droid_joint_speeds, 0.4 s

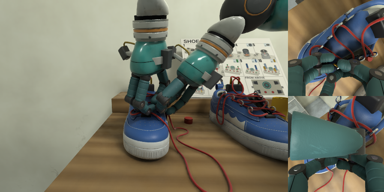R joints 95 69 -64 126 -100 55 -62, 469 -42 72, 22 54 -81, 82 -56 -14, 0, tips 0 -6 129, 12 6 131, -12 7 129. L joints 150 38 -114 114 -89 54 62, 475 -18 82, 36 -4 -93, 69 -67 29, 5, tips 0 11 129, 12 -11 131, -12 -11 131. Torso joints 378. Base. Head 0 10. Camera 188 0 158, 98 0 -17, 0 -100 0

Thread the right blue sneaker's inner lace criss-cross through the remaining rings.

[0.00, 0.00, 0.00, 0.00, 0.00, 0.00, 0.00, 1.00, 0.000, 0.000, 0.000, 0.000, 0.000, 0.000, 0.000, 0.000, 0.000, 0.00, 0.00, 0.00, 0.00, 0.00, 0.00, 0.00, 1.00, 0.000, -0.011, 0.002, 0.000, 0.013, 0.001, 0.000, 0.011, 0.000, 0.000, 0.000, 0.000, 0.000, 0.00, 0.00]
